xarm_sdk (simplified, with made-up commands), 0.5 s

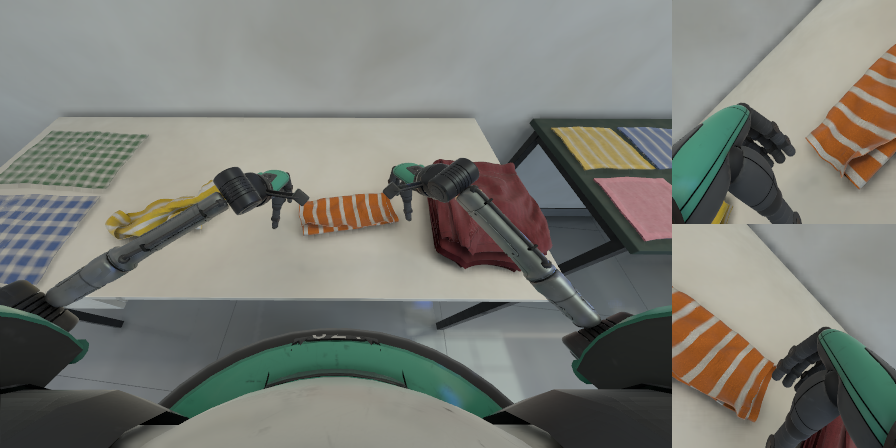R 487 -161 900, 11 2 -99, 97 23 11, 67, tips 6 -26 116, 22 57 126, 4 57 125, -13 57 122, -28 59 109. L 468 133 897, 11 -1 -99, -98 14 -11, 69, tips 6 26 116, 21 -58 126, 4 -57 126, -13 -57 122, -28 -59 109. Base. Head 0 54. Camera 93 0 1369, 54 0 -84, 0 -100 0
right.set_servo_cartesian([487.2, -161.3, 900.2, 173.6, 0.3, 103.1])
right.set_gripper_position(597)
right.move_thumb(6.3, -25.5, 116.2)
right.move_index(21.7, 57.2, 126.0)
right.move_middle(4.5, 56.6, 125.0)
right.move_ring(-12.8, 56.6, 121.7)
right.move_little(-27.7, 58.6, 109.2)
left.set_servo_cartesian([467.6, 133.5, 897.0, -173.8, 0.1, -98.3])
left.set_gripper_position(608)
left.move_thumb(5.5, 26.3, 115.6)
left.move_index(21.0, -57.9, 126.1)
left.move_middle(4.0, -56.9, 125.5)
left.move_ring(-12.7, -56.9, 121.9)
left.move_little(-27.9, -58.7, 109.4)
base.move(0.0, 0.0, 0.0)
head.move(0.0, 54.4)

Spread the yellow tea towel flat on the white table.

right.set_servo_cartesian([487.1, -174.8, 914.4, 174.0, 0.1, 101.3])
right.set_gripper_position(595)
right.move_thumb(6.1, -26.0, 116.0)
right.move_index(20.9, 56.6, 125.5)
right.move_middle(4.5, 56.7, 125.1)
right.move_little(-27.7, 58.5, 109.2)
left.set_servo_cartesian([466.2, 164.6, 910.8, -174.6, 0.1, -96.0])
left.set_gripper_position(607)
left.move_thumb(5.4, 26.5, 115.0)
left.move_index(21.0, -57.8, 125.9)
left.move_middle(4.0, -56.8, 125.3)
left.move_ring(-12.7, -56.7, 121.1)
base.move(0.1, 0.0, 0.0)
